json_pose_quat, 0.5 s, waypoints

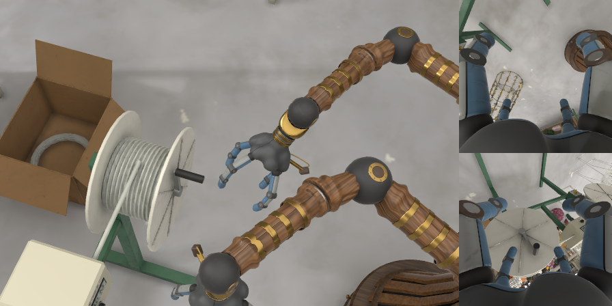R 786 10 1140, 39 51 -77, 60 49 63, 147, tips 0 -85 179, 82 0 179, 0 82 179, -82 0 179. L 738 393 1234, 0 0 -100, 0 -100 0, 195, tips 0 110 179, 110 0 179, 0 -110 179, -110 0 179. Camera 641 718 2621, 13 -47 -87, -95 -30 2
{"right": {"position": [0.786, 0.010, 1.140], "rotation": [0.082, 0.381, 0.860, 0.330], "gripper": 0.147, "thumb": [0.000, -0.085, 0.179], "index": [0.082, 0.000, 0.179], "middle": [0.000, 0.082, 0.179], "ring": [-0.082, 0.000, 0.179]}, "left": {"position": [0.738, 0.393, 1.234], "rotation": [0.001, -1.000, 0.001, 0.001], "gripper": 0.195, "thumb": [0.000, 0.110, 0.179], "index": [0.110, 0.000, 0.179], "middle": [0.000, -0.110, 0.179], "ring": [-0.110, 0.000, 0.179]}}

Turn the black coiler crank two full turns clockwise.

{"right": {"position": [0.822, 0.048, 1.114], "rotation": [0.092, 0.424, 0.821, 0.371], "gripper": 0.133, "thumb": [0.000, -0.079, 0.179], "index": [0.074, 0.000, 0.179], "middle": [0.000, 0.074, 0.179], "ring": [-0.074, 0.000, 0.179]}, "left": {"rotation": [0.000, -1.000, 0.001, 0.001]}}
